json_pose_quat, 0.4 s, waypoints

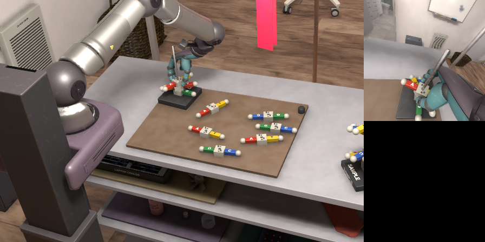R 621 -10 90, -29 15 -94, 41 91 1, 39, tips 15 20 125, 24 74 126, 7 74 126, -10 42 57, -22 41 52. Base. Camera -837 -837 1176, 69 40 -60, 42 -90 -12
{"arm": {"position": [0.621, -0.010, 0.090], "rotation": [0.162, -0.207, -0.964, -0.042], "gripper": 0.039, "thumb": [0.015, 0.020, 0.125], "index": [0.024, 0.074, 0.126], "middle": [0.007, 0.074, 0.126], "ring": [-0.010, 0.042, 0.057], "little": [-0.022, 0.041, 0.052]}, "base": [0.000, 0.000, 0.000]}

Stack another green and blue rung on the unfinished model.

{"arm": {"position": [0.624, -0.011, 0.105], "rotation": [0.162, -0.213, -0.963, -0.043], "gripper": 0.041, "thumb": [0.015, 0.019, 0.125], "index": [0.024, 0.075, 0.126], "ring": [-0.010, 0.041, 0.062], "little": [-0.021, 0.040, 0.057]}}
